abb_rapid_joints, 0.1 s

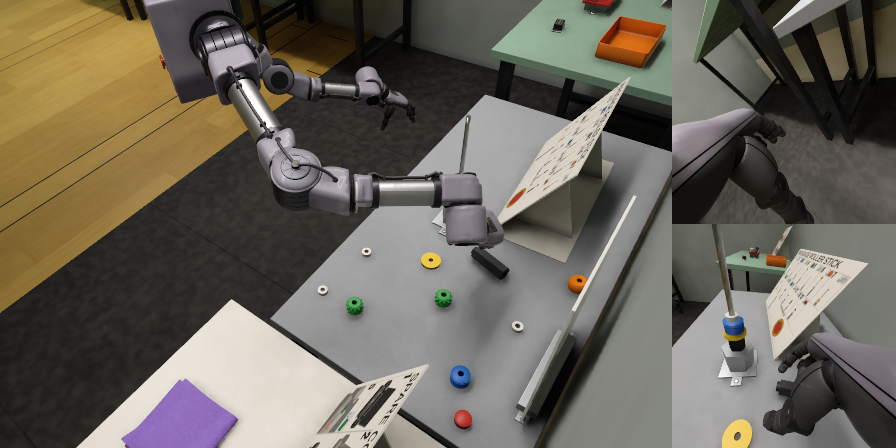R joints 1 72 69 111 -65 -27, 414 -623 839, -9 42 -90, 99 10 -6, 36, tips 15 11 125, 24 80 126, 5 43 74, -11 40 65, -27 38 59. L joints 26 -16 47 -26 -38 18, 612 111 610, 0 0 -100, -100 0 0, 96, tips 15 12 123, 26 -105 124, 5 -106 125, -16 -106 122, -40 -102 103. Torso joints 371. Base. Camera -68 -1239 1705, 19 66 -73, 93 -37 -8
T_ROB_R: MoveAbsJ [1.0,72.3,68.9,110.8,-64.9,-26.8], vmax, fine, tool0;
T_ROB_R: g_MoveTo 36.1;
T_ROB_R: Set_thumb [15.2,10.8,124.7];
T_ROB_R: Set_index [23.5,80.4,125.6];
T_ROB_R: Set_middle [5.0,43.5,73.6];
T_ROB_R: Set_ring [-11.3,39.9,65.2];
T_ROB_R: Set_little [-27.0,37.6,58.7];
T_ROB_L: MoveAbsJ [25.8,-15.7,46.6,-25.5,-37.8,17.6], vmax, fine, tool0;
T_ROB_L: g_MoveTo 96.0;
T_ROB_L: Set_thumb [15.0,12.0,123.1];
T_ROB_L: Set_index [25.9,-105.4,124.4];
T_ROB_L: Set_middle [5.0,-106.2,125.3];
T_ROB_L: Set_ring [-16.1,-106.3,121.7];
T_ROB_L: Set_little [-39.7,-102.0,103.2];
Set_torso [371.1];
Set_base [0.0,0.0,0.0];

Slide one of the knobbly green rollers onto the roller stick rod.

T_ROB_R: MoveAbsJ [-11.1,78.3,63.4,125.6,-57.2,-33.7], vmax, fine, tool0;
T_ROB_R: g_MoveTo 35.9;
T_ROB_R: Set_thumb [15.2,11.2,124.7];
T_ROB_R: Set_index [23.4,80.2,125.6];
T_ROB_R: Set_middle [5.0,43.5,74.5];
T_ROB_R: Set_ring [-11.3,39.9,66.1];
T_ROB_R: Set_little [-27.3,37.5,58.7];
T_ROB_L: MoveAbsJ [25.8,-15.7,46.6,-25.7,-37.8,17.7], vmax, fine, tool0;
Set_base [0.1,0.0,0.0];
